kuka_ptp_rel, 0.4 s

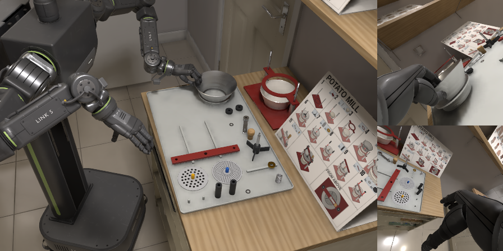R joints 142 87 -120 137 80 -80 51, 401 -299 287, 0 0 -100, 100 0 0, 81, tips 13 -10 103, 18 89 104, 3 90 105, -11 90 102, -24 88 86. L joints 51 71 -100 129 -38 -68 113, 464 257 60, 64 3 -77, -77 -3 -64, 0, tips 13 -35 103, 19 -44 105, 5 -44 105, -8 -34 52, -17 -33 47. Torso joints 745. Base. Camera 692 -921 1012, -16 69 -70, 97 22 0

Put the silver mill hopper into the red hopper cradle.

L: PTP_REL {A1 6.06, A2 2.90, A3 5.24, A4 3.99, A5 10.56, A6 3.23, A7 -6.74}
L: SET_thumb({thumb_x -0.9, thumb_y 0.2, thumb_z 0.5})
L: SET_index({index_x -0.2, index_y 0.9, index_z -0.1})
L: SET_middle({middle_x -1.1, middle_y 1.0, middle_z -1.0})
L: SET_ring({ring_x 0.2, ring_y 0.2, ring_z -3.0})
L: SET_little({little_x -0.2, little_y 0.2, little_z -2.8})
